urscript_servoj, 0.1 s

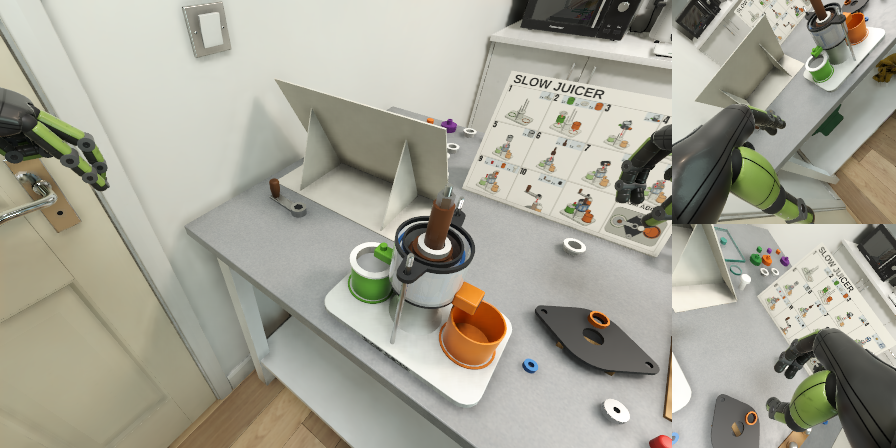R joints 97 80 -65 116 80 -91 42, 426 -377 1084, 0 1 -100, 99 -15 0, 30, tips 15 25 124, 24 70 125, 6 71 125, -10 40 65, -21 39 59. L joints 91 73 -49 103 114 -95 -17, 391 318 1127, 1 0 -100, -57 82 0, 96, tips 15 10 124, 24 -104 125, 6 -104 125, -10 -40 66, -22 -39 59. Torso joints 360. Base. Head 0 41. Camera 105 0 1337, 75 0 -66, 0 -100 0
servoj([1.6983, 1.3975, -1.1322, 2.0177, 1.3982, -1.5887, 0.7259]) # right
rq_move(174) # right
set_thumb([0.015, 0.025, 0.124]) # right
set_index([0.024, 0.070, 0.125]) # right
set_middle([0.006, 0.071, 0.125]) # right
set_ring([-0.010, 0.040, 0.065]) # right
set_little([-0.021, 0.039, 0.059]) # right
servoj([1.5824, 1.2793, -0.8633, 1.7961, 1.9843, -1.6503, -0.2884]) # left
rq_move(0) # left
set_thumb([0.015, 0.010, 0.124]) # left
set_index([0.024, -0.104, 0.125]) # left
set_middle([0.006, -0.104, 0.125]) # left
set_ring([-0.010, -0.040, 0.066]) # left
set_little([-0.022, -0.039, 0.059]) # left
set_torso([0.360])
set_base([0.000, 0.000, 0.0000])
set_head([-0.0002, 0.7217])

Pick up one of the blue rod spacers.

servoj([1.6434, 1.4583, -1.1497, 1.9588, 1.3155, -1.5475, 0.7451]) # right
rq_move(166) # right
set_thumb([0.015, 0.023, 0.124]) # right
set_index([0.024, 0.072, 0.125]) # right
set_middle([0.006, 0.070, 0.125]) # right
set_ring([-0.010, 0.041, 0.066]) # right
set_little([-0.021, 0.039, 0.060]) # right
set_ring([-0.010, -0.040, 0.067]) # left
set_little([-0.021, -0.039, 0.059]) # left
set_base([0.000, 0.000, 0.0004])
set_head([-0.0015, 0.7227])
